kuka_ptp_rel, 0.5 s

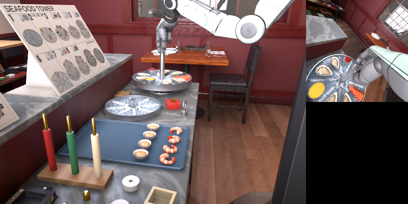R joints 63 26 88 -26 -88 43, 305 -604 208, 1 -1 -100, -35 -94 1, 16, tips 18 38 148, 31 73 150, 8 74 150, -13 52 67. Torso joints 782. Base. Camera 959 430 404, -47 -81 -36, -86 50 0

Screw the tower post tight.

PTP_REL {A1 -3.65, A2 12.19, A3 -21.58, A4 -10.65, A5 -16.28, A6 39.94}
GRIP(1.3)
